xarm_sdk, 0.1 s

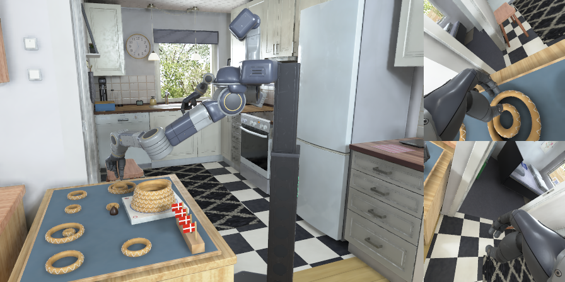R 458 -386 290, 1 0 -100, 98 20 1, 23, tips 15 28 124, 24 66 125, 6 65 125, -10 40 66, -22 39 60. L 627 103 63, 0 0 -100, -75 66 0, 23, tips 15 -28 124, 24 -66 125, 6 -65 125, -10 -40 66, -22 -39 60. Base. Camera -175 1310 547, 27 -94 -22, -96 -28 -1
right.set_servo_cartesian([457.7, -386.0, 290.4, 179.6, 0.1, 101.8])
right.set_gripper_position(203)
right.move_thumb(14.8, 27.7, 124.4)
right.move_index(23.7, 65.9, 124.9)
right.move_middle(6.4, 65.5, 125.0)
right.move_ring(-9.7, 39.9, 65.7)
right.move_little(-21.6, 38.7, 59.5)
left.set_servo_cartesian([627.0, 103.2, 62.5, 179.8, -0.2, -131.1])
left.set_gripper_position(200)
left.move_thumb(14.7, -28.0, 124.2)
left.move_index(23.5, -65.7, 125.2)
left.move_middle(6.4, -65.5, 124.8)
left.move_ring(-10.1, -40.3, 66.1)
left.move_little(-21.7, -39.0, 59.6)
base.move(0.0, 0.0, 0.0)

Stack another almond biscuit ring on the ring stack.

right.set_servo_cartesian([457.7, -386.2, 290.3, 179.7, 0.0, 101.8])
right.set_gripper_position(202)
right.move_thumb(14.7, 27.8, 124.4)
right.move_index(23.6, 66.0, 124.9)
right.move_middle(6.3, 65.5, 125.0)
right.move_ring(-9.8, 40.1, 65.1)
right.move_little(-21.4, 38.6, 59.5)
left.set_servo_cartesian([641.4, 87.5, 53.7, 180.0, 0.2, -136.0])
left.move_thumb(14.8, -28.9, 124.2)
left.move_ring(-10.2, -40.4, 65.5)
left.move_little(-21.5, -38.9, 59.6)
base.move(0.0, 0.1, 0.0)
